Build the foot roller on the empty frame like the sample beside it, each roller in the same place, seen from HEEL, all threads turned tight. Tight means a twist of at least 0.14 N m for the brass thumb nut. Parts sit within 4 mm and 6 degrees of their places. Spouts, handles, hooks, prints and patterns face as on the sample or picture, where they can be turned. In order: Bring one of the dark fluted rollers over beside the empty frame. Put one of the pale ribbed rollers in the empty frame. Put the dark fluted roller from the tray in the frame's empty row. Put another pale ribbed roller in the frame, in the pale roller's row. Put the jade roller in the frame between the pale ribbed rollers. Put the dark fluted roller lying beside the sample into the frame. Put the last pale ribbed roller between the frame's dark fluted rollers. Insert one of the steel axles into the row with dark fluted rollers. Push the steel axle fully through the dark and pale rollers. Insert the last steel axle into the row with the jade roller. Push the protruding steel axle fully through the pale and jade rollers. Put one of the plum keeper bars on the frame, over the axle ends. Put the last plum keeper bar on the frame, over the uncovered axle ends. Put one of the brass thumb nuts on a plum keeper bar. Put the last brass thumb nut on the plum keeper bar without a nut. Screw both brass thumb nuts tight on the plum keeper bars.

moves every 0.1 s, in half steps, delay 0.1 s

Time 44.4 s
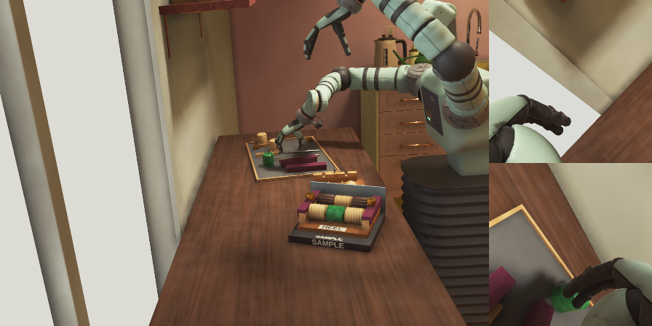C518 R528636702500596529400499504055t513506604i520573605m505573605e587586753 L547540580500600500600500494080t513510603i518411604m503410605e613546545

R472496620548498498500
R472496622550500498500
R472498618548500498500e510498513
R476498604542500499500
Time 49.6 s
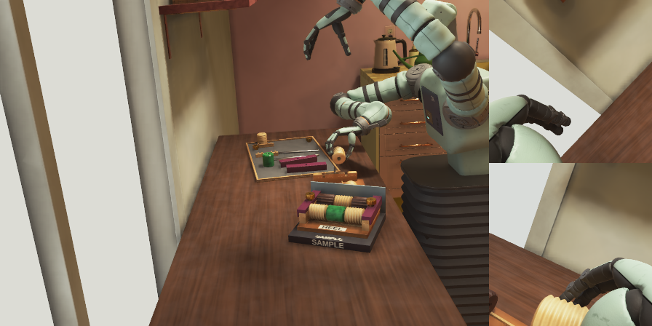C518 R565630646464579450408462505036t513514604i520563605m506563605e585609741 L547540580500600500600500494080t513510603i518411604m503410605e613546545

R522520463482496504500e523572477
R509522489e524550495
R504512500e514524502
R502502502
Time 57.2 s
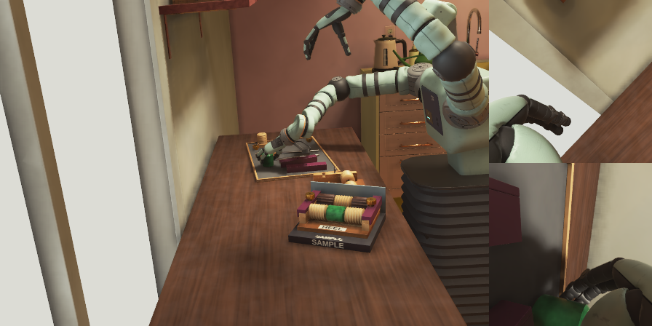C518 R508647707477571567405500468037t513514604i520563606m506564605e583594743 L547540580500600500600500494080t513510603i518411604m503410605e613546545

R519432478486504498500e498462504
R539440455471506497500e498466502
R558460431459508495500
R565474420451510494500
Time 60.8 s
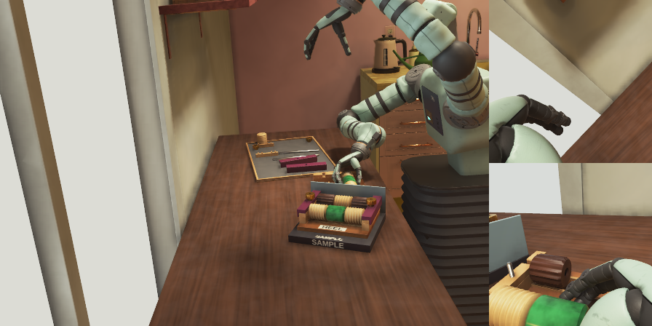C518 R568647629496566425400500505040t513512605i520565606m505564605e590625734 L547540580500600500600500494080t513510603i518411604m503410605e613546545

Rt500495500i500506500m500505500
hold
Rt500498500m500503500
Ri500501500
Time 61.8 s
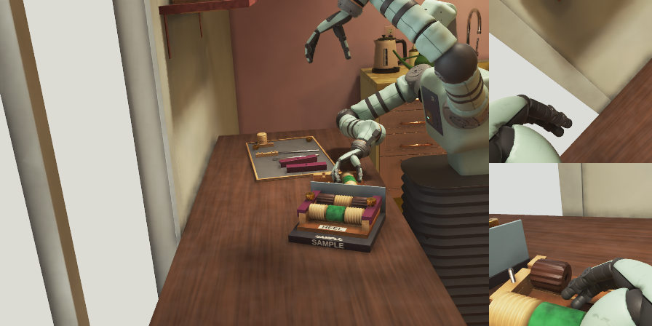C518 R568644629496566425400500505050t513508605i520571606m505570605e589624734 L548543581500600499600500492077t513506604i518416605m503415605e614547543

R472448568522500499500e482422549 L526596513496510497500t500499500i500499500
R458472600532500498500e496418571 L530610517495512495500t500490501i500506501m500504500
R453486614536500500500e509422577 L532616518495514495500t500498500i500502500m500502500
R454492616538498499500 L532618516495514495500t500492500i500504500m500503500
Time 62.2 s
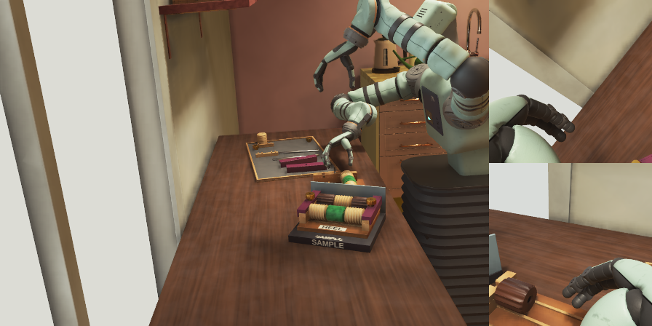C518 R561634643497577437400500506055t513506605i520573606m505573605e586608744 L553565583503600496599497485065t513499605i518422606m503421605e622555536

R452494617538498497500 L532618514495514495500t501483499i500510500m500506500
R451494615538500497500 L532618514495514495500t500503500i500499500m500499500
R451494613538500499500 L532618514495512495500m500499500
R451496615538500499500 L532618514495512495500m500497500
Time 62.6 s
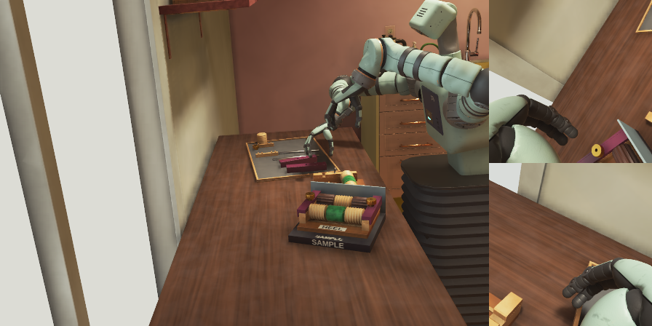C518 R551634670498592461400500504055t513506605i520573606m505573605e591594759 L560592586506599491596492475046t513487605i518430606m504427605e630561531

R451496615538500499500 L532618516495514495500i500497499
R451496615540500499500 L532616516495514495500
R451496615540500499500 L528602513497512494500
R453496612538500497500 L523582509498510496500
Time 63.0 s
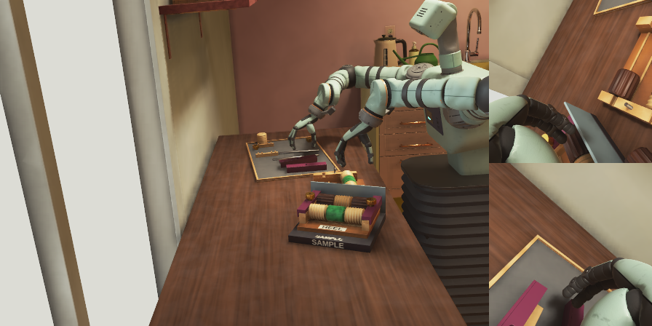C518 R539634696499599490400499504055t513506605i520573606m505573605e597586767 L567620589509599486593487466061t513498605i518424605m503424605e631564530

R453498612538500499500 L517556508498506498500
R453498612538500499500 L511534507
R453498612538500499500 L506514503500502500500
R451498613538500499500
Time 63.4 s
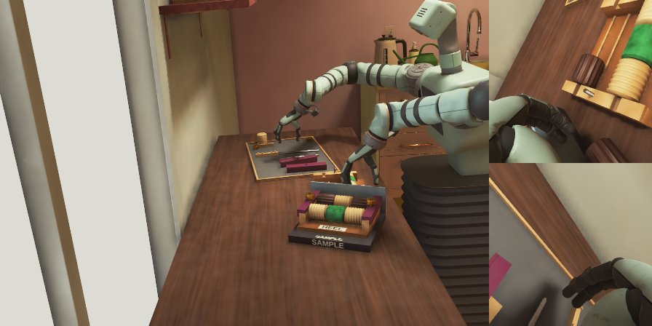C518 R528634722501598518400500503055t513506605i520573606m505573605e600584771 L570634591510598485591485461062t513498605i518423605m503424605e628567529

R451498613538500499500
R451498613538498501500
R453500612538498501500e491506493
R455502610538500499500e484506486
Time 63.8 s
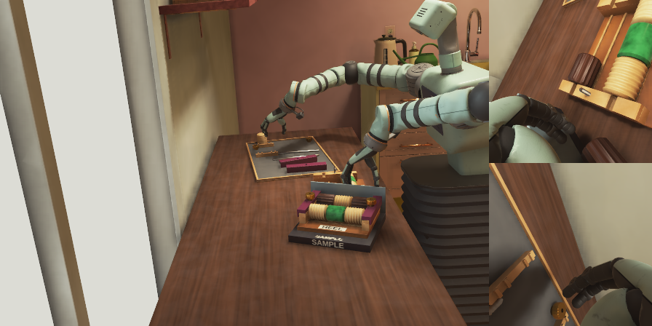C518 R517633749501589545400500503055t513506605i520573606m505573605e601584771 L570634591510598485591485460062t513498605i518423605m503424605e628567529

R457498596534500500500 L502498500
R465498579529498503500
R476500555520498502500
R486498532512498503500
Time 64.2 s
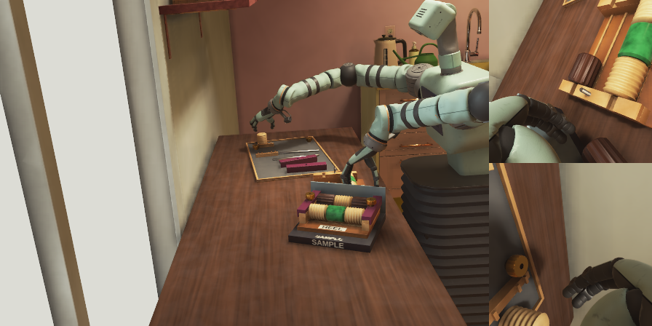C518 R507633771502575566400501503055t513506605i520573606m505573605e598586769 L570635591510598485591485460062t513498605i518423605m503424605e628567529

R496498515506500501500
R500498504
hold
hold
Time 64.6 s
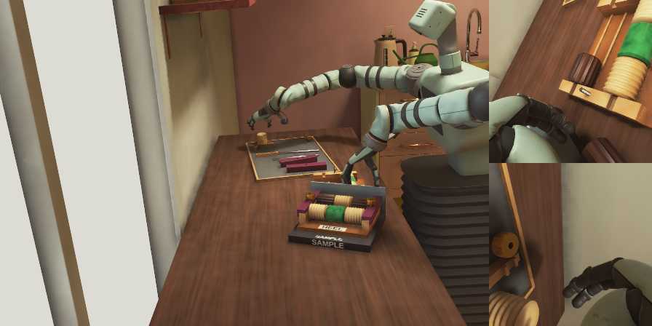C518 R505633776502571570400501503055t513506605i520573606m505573605e597587768 L570634591510598485591485461062t513498605i518423605m503424605e628567529

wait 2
R504498498 L502496500
R503498496 L504494500
hold
R502496500
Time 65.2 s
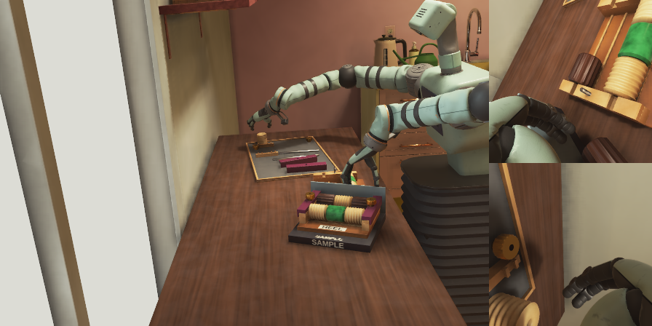C518 R505634776502571570400500503055t513506605i520573606m505573605e597587768 L570634591510598485591485461062t513498605i518423605m503424605e629567529

hold
hold
L500506500
L498516500498500500500
L494528499
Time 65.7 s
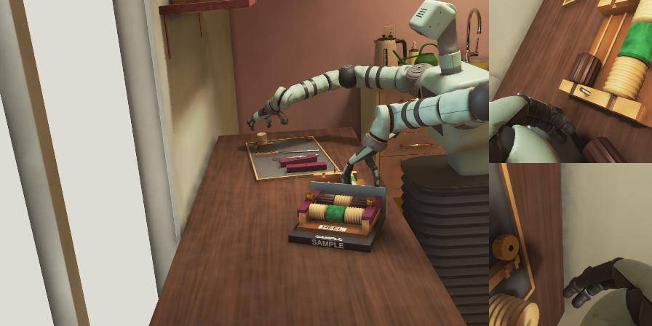C518 R505634776502571570400500503055t513506605i520573606m505573605e597587767 L570635591510598485591485461062t513498605i518423605m503424605e628567529

L492538499t500499500i500504500m500503500e472510505
L494540499t500497500i500506500m500505500
L496534498500500500500i500506500
L498526498t500497500i500506500m500505500
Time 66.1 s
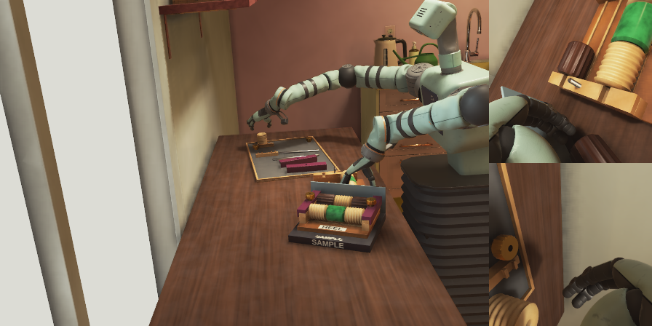C518 R505633776502571570400500503055t513506605i520573606m505573605e597587767 L568643590510598484591484461058t513497605i518426605m504426605e624569530

L500516498t500497500i500505500m500505500
L502508500i500505500m500505500
Lt500497500i500505500m500505500
Lt500497500i500505500m500505500
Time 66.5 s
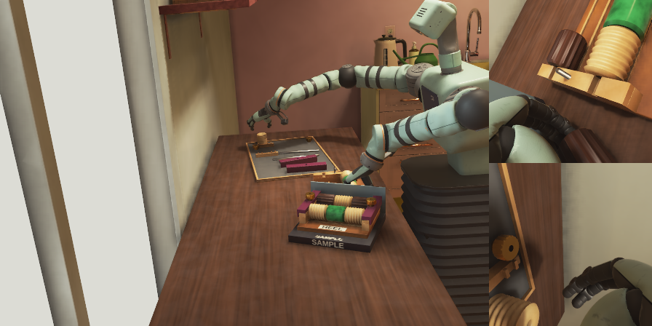C518 R505634776502571570400500503055t513506605i520573606m505573605e597587767 L568648590510598484591484461049t513494605i518433605m504432605e622571530

L502496500t500497500i500505500m500505500
Lt500500499i500501500m500501500
Lt500494499i500503499m500501499
Lt500487499i500506499m500503499
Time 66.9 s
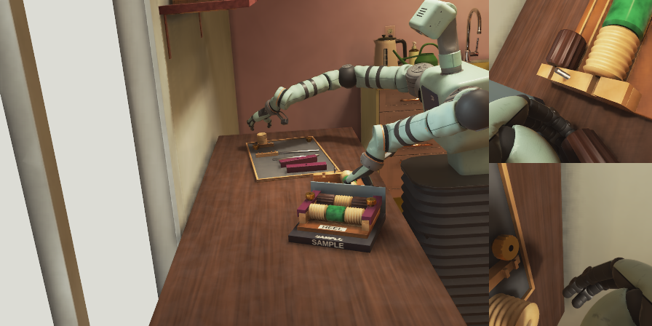C518 R505634776502571570400500503055t513506605i520573606m505573605e597587767 L568648590510598484591484461045t513494605i518437605m504435606e622571530

Lt500484499i500508499m500504499
L502494502m500505499
L502484504t501484498i500510498m500508498
L505468505
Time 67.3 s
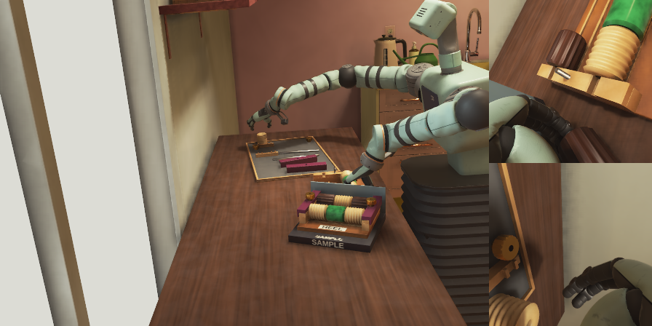C518 R505634776502571570400500503055t513506605i520573606m505573605e597587767 L568648590510598484591484461042t513491604i518437605m504435605e622571530

L504440503
L501420506500504500500
L491424523500520500500
L481442547500538498500
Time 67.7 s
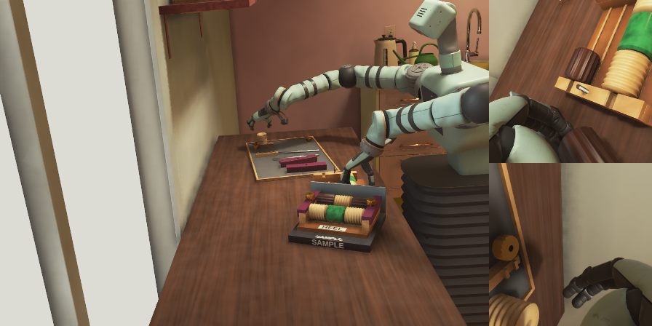C518 R505633776502571570400500503055t513506605i520573606m505573605e597587767 L568636591510598484590484460041t513491604i518439605m504435605e625568530

L477466563500550498500
L476488569500554500500
L476496571500554502500
L477496573500556500500e426510539
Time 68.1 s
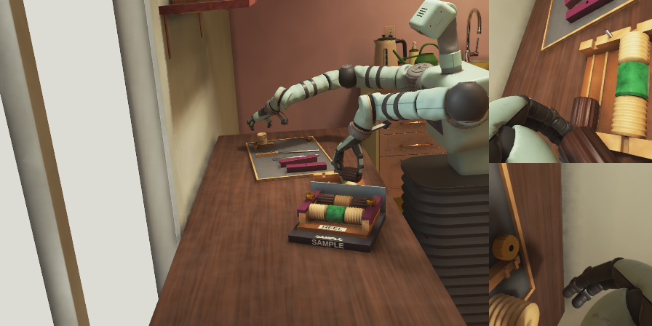C518 R505634776502571570400500503055t513506605i520573606m505573605e597587767 L563628604504598481570483431041t513491604i518439605m504435605e615568534

L479494573500556500500
L479494573502554502500
L477496573502556502500
L476498569500556500500
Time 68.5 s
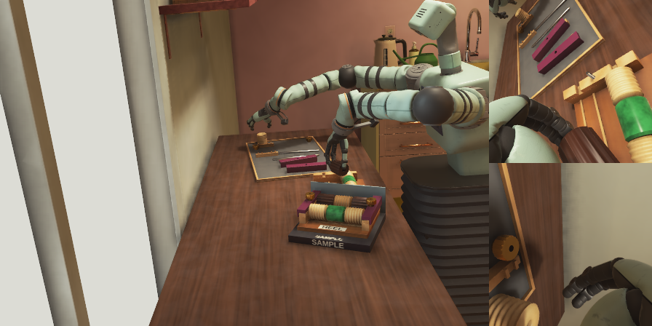C518 R505634776502571570400500502055t513506605i520573606m505573605e597587768 L557628620496598481535483408041t513491604i518439605m504435605e600570543

L479504563500550500500
L483512556502542502500
L490518535502528502500
L497522512500512502500
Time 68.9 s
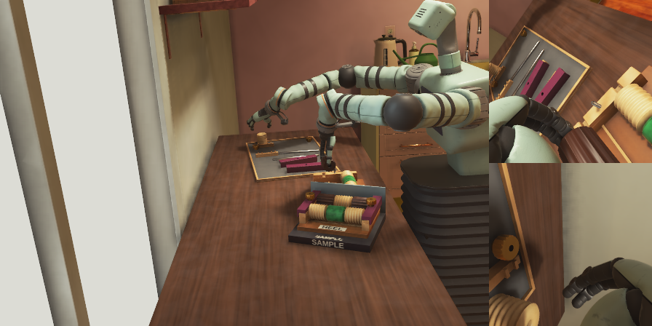C518 R505634776502571570400500502055t513506605i520573606m505573605e597587768 L551629635489598484498484401041t513491604i518439605m504435605e587576554

L502514500
L504504498
hold
hold
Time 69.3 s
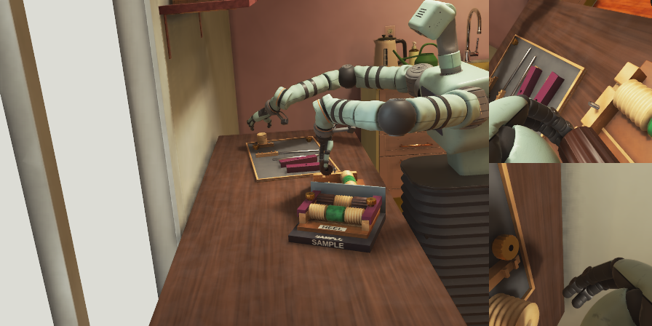C518 R505633776502571570400500503055t513506605i520573606m505573605e597587768 L551633637488598485493484402041t513491604i518439605m504435605e585579556

L500506500
L498516500
L498526502
L500536500
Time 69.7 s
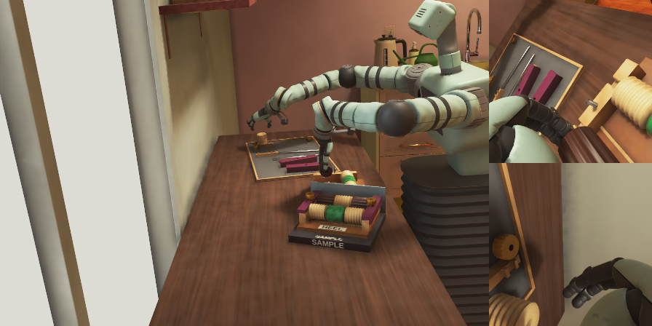C518 R505634776502571570400500503055t513506605i520573606m505573605e597587768 L550635637488598485493484402041t513491604i518439605m504435605e585580556

L500534500
L502528500500500500500
L502520500
L502512500t500488499i500506499m500506499
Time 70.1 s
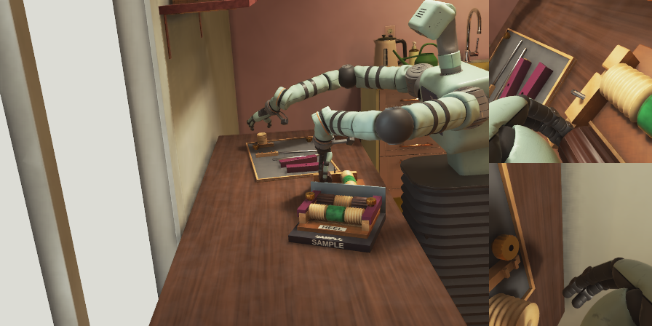C518 R505634776502571570400500503055t513506605i520573606m505573605e597587768 L550643637488598485493484402041t513491604i518439605m504435605e584584557

Lt500496500i500502500m500502500
L504500498t500501500i500499500m500499500
Lt500501500i500499500m500498500
Lt500501500i500498500m500498500
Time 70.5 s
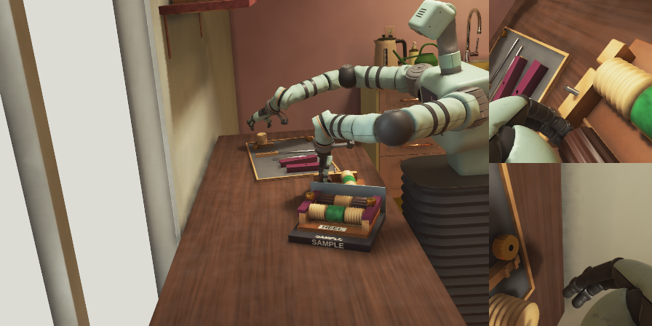C518 R505634776502571570400500503055t513506605i520573606m505573605e597587768 L550645637488598485493484402043t513493604i518438605m504435605e584586557

Lt500502500i500498500m500497500
Lt500504500i500493500m500493500
Li500492500m500492500
Lt500501500i500493500m500492500
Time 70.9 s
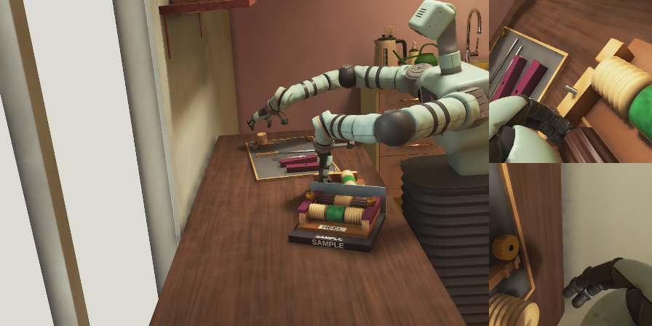C518 R505634776502571570400500503055t513506605i520573606m505573605e597587768 L550645637488598484493484402048t513495604i518435605m504432605e584586557

Lt500498500
Lm500495500
hold
L502496502502500500500m499497500
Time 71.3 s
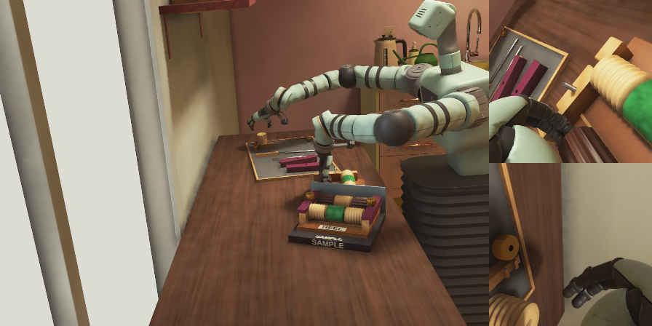C518 R505634776502571570400500503055t513506605i520573606m505573605e597587768 L550645637488598485493484402055t513495604i518428605m504426605e584586557

L502492500516500498500m499498500
L503488496530500498500m499499500
L505488493536500498500m500502500
L505488493534500498500m500503500e527526471
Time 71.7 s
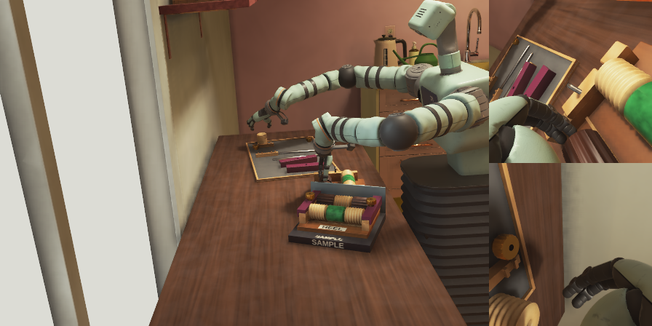C518 R505634776502571570400500503055t513506605i520573606m505573605e597587768 L550644637489599496493495400056t513494604i518428605m503424605e587588553

L504492503522500499500
L504496514
L504500520
L503498522
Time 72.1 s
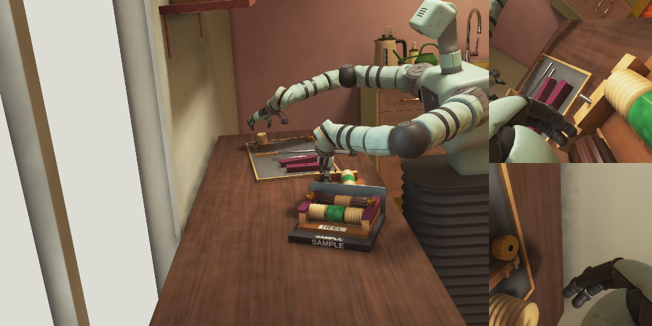C518 R505633776502571570400500503055t513506605i520573606m505573605e597587767 L551643638490599513493512401054t513494604i518428605m503427605e590592549

L504496516
L503496510
L503498506
hold
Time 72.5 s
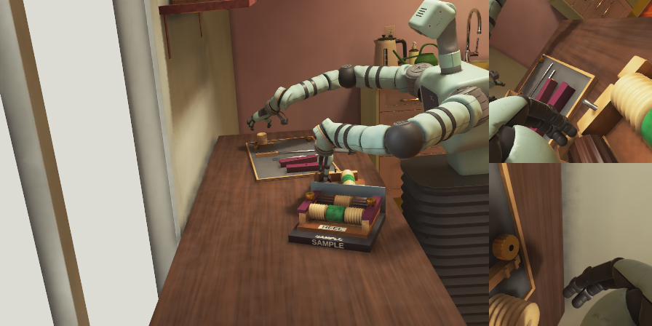C518 R505634776502571570400500503055t513506605i520573606m505573605e597587767 L551643642490599513493512401054t513494604i518428605m503427605e588592552

hold
L504496500496504497500
L504494502493508495500
L503496506494508497500
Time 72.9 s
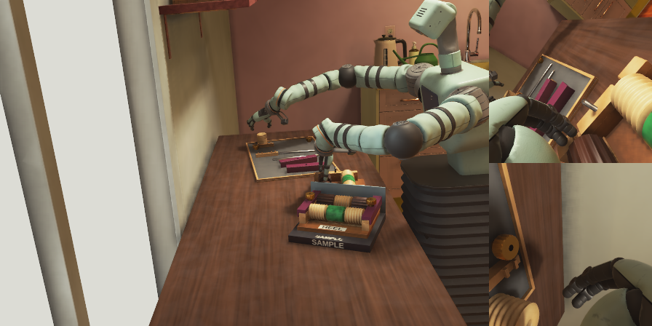C518 R505634776502571570400500503055t513506605i520573606m505573605e597587767 L551643642492599512492511401054t513494604i518428605m503427605e587592552

L503498508494504497500
L505496507496502498500
L505494507
L502484502
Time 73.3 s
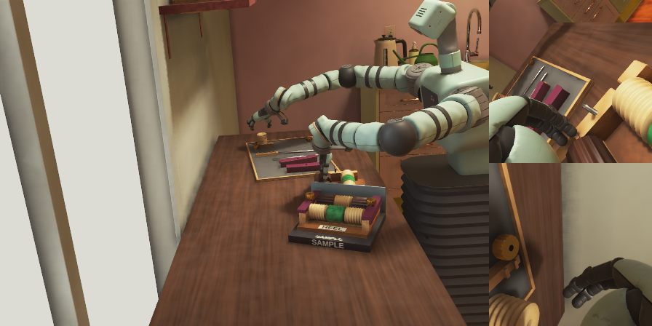C518 R505634776502571570400500503055t513506605i520573606m505573605e597587767 L552643644494600508488507401054t513494604i518428605m503427605e585591555

L501472494498500500500t500497500i500503500m500503500
L499470478488500499500t500495500i500506500m500508500
L498474464478500499500m500505500
L497482458472500499500t499495500i500505500m500505500
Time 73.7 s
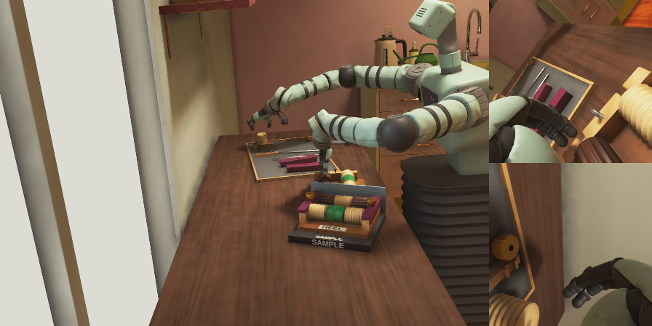C518 R505634776502571570400500503055t513506605i520573606m505573605e597587767 L551638642494600503488503401050t513492604i518430605m503429605e585587555

L497490454466500498500t499495500i500504500m500505500
L496492452464498498500
L495494454466498500500t501500500i500501500m501500500
L496504464474500499500t501496500i500503500m500501500
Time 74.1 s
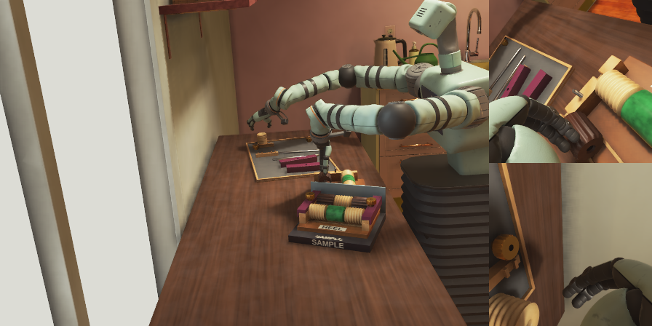C518 R505634776502571570400500503055t513506605i520573606m505573605e597587767 L550636631496598479488479403038t512487604i518436605m503436605e585580556

L499516476484500500500t500499500i500501500
L502522486t500496500i500502500m500502500
L503522492498500500500t500491498i500506499m500504499
L501512490t500499500i500499500m501500500
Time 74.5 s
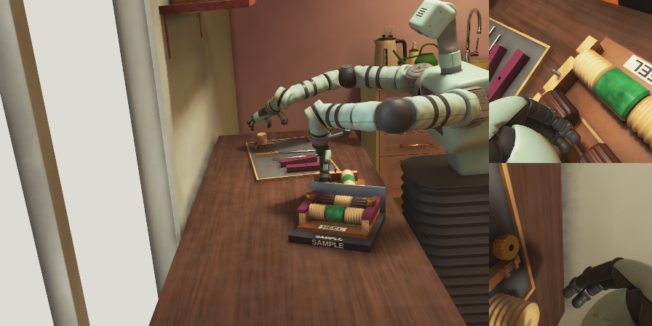C518 R505634776502571570400500503055t513506605i520573606m505573605e597587767 L549639625496594466489466407035t513485604i518438605m503437605e584578557

L501502488m500499500
L501498488
L501498488
hold
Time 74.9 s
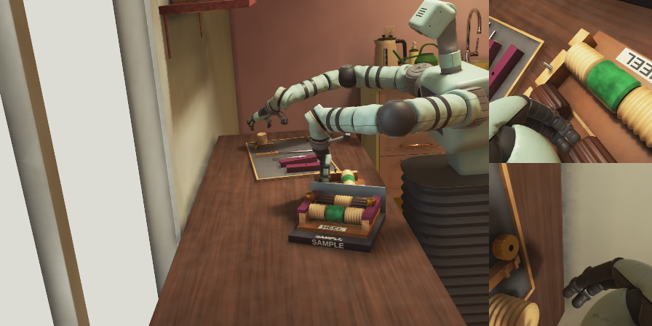C518 R505634776502571570400500503055t513506605i520573606m505573605e597587767 L549641623496594466488466407033t513483604i518437605m504437605e585579556

L502496498t500501500
hold
hold
R502506502 L502488504
